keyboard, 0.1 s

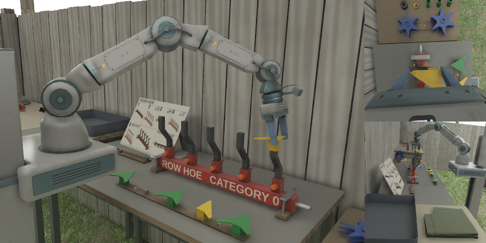R 329 281 1032, 21 97 -15, -62 1 -79, 79. Base. Camera 552, 0 22 98, 100 -2 0

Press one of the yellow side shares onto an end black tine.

> d1 f2 x10
